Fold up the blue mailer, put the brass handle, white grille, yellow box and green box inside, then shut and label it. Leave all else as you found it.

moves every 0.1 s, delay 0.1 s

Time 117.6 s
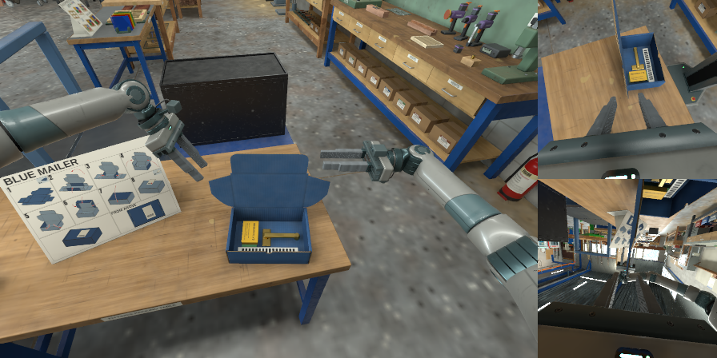C547 R538619381400500501499495400040e622612297 L450632381547588495499495400050e372564313 E500546

R479499499
R468499499
R463499499500500500495
R461499499
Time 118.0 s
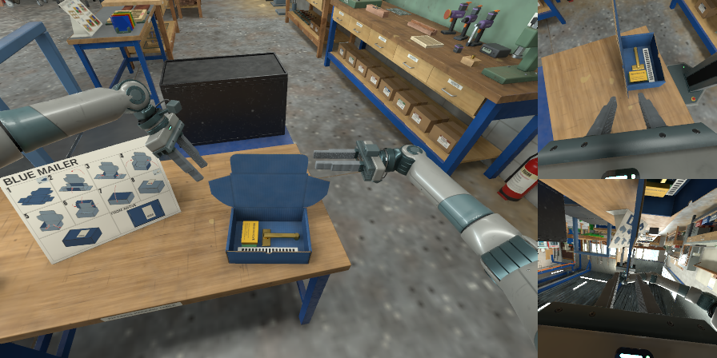C547 R530619381400500501499495400032e619614298 L450632381547588495500495400050e372564313 E500546

R463499498500500500486
R473499498
R486499498500500500482
R495499499
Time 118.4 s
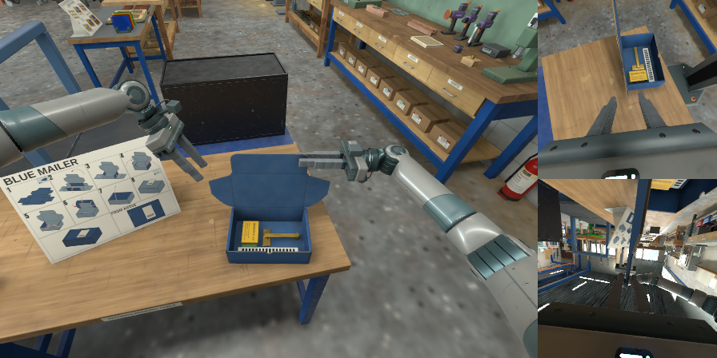C547 R521619381400500500500495400002e615616300 L450632381547588495500495400050e372564313 E500546

R499499496503500500500
R499501484516500500500
R499503469532500500500e510516478
R499505459544500500500
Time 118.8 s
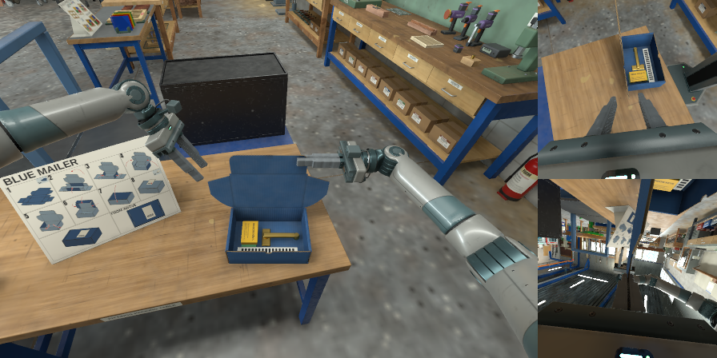C547 R520619379400500501499504400002e616616299 L450632381547588495500495400050e372564313 E500546

R499508457550500499500
R499512462553500499500
R499515469554500499500
R499517476554500499500
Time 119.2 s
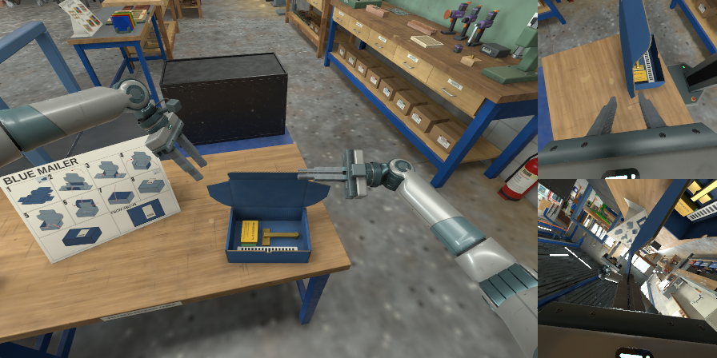C547 R520621366400500501499560420002e619625286 L450631381547588495500495400050e372564313 E500546

R499520481554500499500e487523481
R499522486554500499500e484522485
R499523489554500499500e482521488
R499524493554500499500e479520491
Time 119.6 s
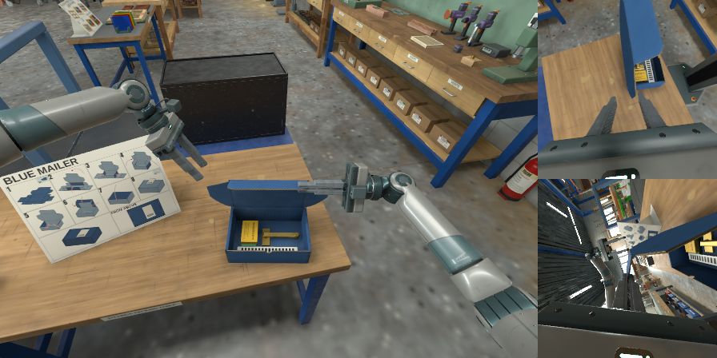C547 R520627361400500501499592461002e617631281 L450631381547588495500495400050e372564313 E500546

R499525496554500499500e477518494
R499525500554500499500e476516498
R499524504554500499500
R500523507554500499500
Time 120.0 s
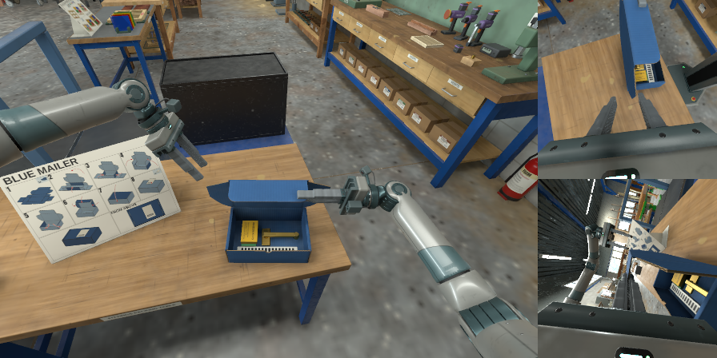C547 R520635360400500500500597526002e609638277 L450631381547588495500495400050e372564313 E500546

R500521510553500499500
R500519513553501499500
R500516515552501499500
R499513517551501499500
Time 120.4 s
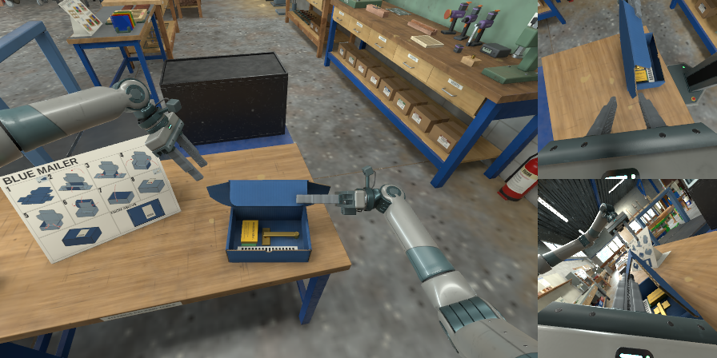C547 R520641364400500500500572569002e603640279 L450631381547588495500495400050e372564313 E500546

R500510517546501499500
R500506512533501500500
R500502505514501500510
R499494496487501500505e506498499
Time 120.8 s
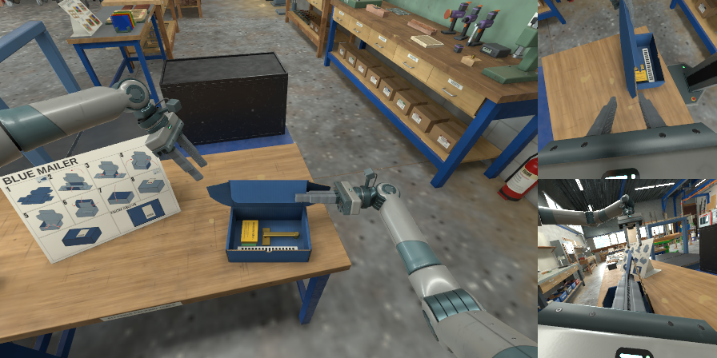C547 R520645369400500500500533594002e596641283 L450631381547588495500495400050e372564313 E500546

R499487489463501500507e516497493
R500483485447501500500
R501480485440500500511
R501477490437500501500
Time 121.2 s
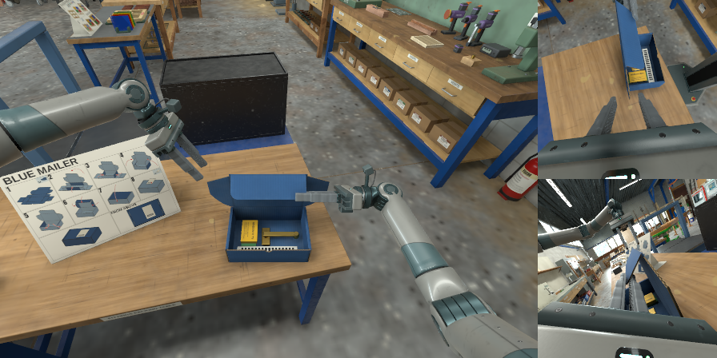C547 R520641365400500501501573569020e602640281 L450631381547588495500495400050e372564313 E500546

R501474497436500501510
R502471502436500501500
R506472503440500501503e523479512
R524478502454500501500
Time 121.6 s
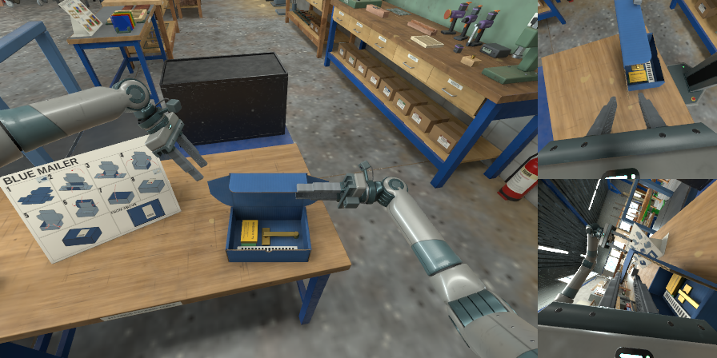C547 R520632365400500501500600505033e609635282 L450631381547588495500495400050e372564313 E500546

R544485501469500500505
R560488501478500500500
R565487502480499500503
R557485503483497499500
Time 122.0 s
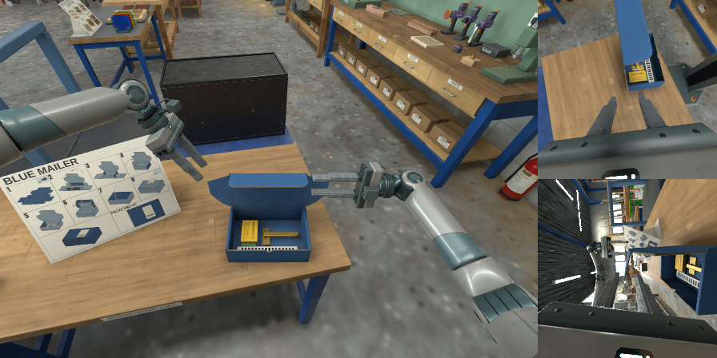C547 R536628366400501501500596473041e619628282 L450631381547588495500495400050e372564313 E500546

R544486504488493496500
R527490505504488492500
R514496504519483489500
R505501504530479487500
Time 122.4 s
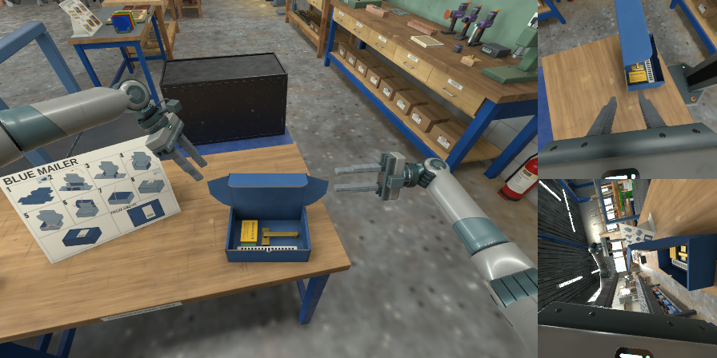C547 R547625368401507490510596472041e621620289 L450631381547588495500495400050e372564313 E500546

R502503504535477486503
R501504504537476486500
R502504504538476486500
R502505505538476486500e489469533
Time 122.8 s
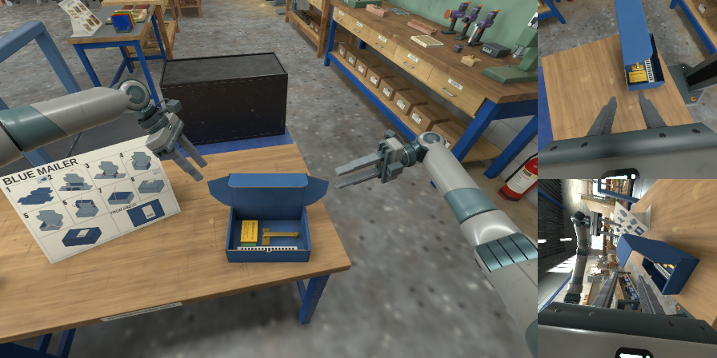C547 R548626369407526474524596510044e618613300 L450631381547588495500495400050e372564313 E500546

R502505506538477485503
R503505508538477485500
R504505509538477485500
R504504510538477486500
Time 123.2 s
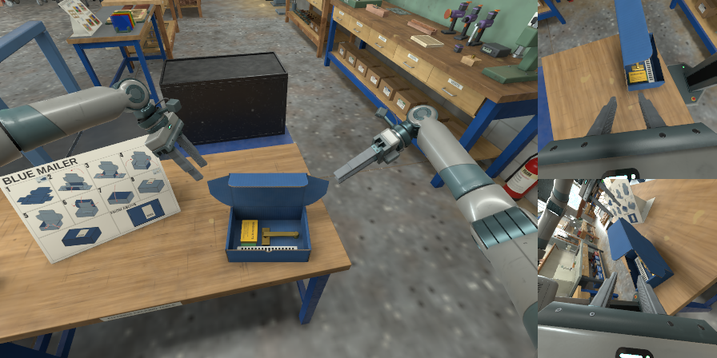C547 R549628372423556469529574560047e615603309 L450631381547588495500495400050e372563313 E500546

R504504511537477486500
R504504512537477486500
R504503513538477486503
R503503513538476486500
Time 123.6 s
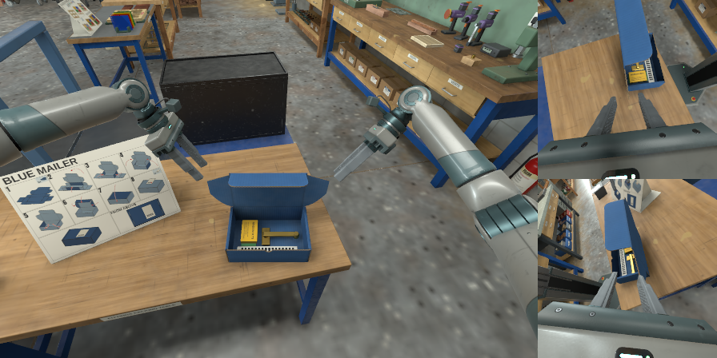C547 R550630376440577479518539590050e616598311 L450631381547588495500495400050e372563313 E500546

R503502513536477487500
R502500509526484490500
hold
hold
